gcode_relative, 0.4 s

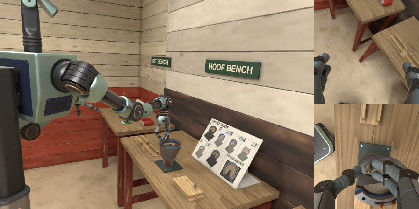R 658 -285 179, -1 0 -100, 89 -45 -1, 18, tips 0 -18 145, 12 17 146, -12 17 147. L 545 235 279, 67 -1 -75, 27 -93 25, 126, tips 0 75 145, 12 -74 147, -12 -74 147. Base. Camera -456 -837 675, 86 46 -22, 48 -87 4

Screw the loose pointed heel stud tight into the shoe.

T1 G91 G1 X0.2 Y-2.8 Z-0.6 A-0.3 B-0.4 C45.5 S17.8
T2 G91 G1 X0.0 Y0.0 Z0.0 A0.0 B0.0 C0.0 S125.9
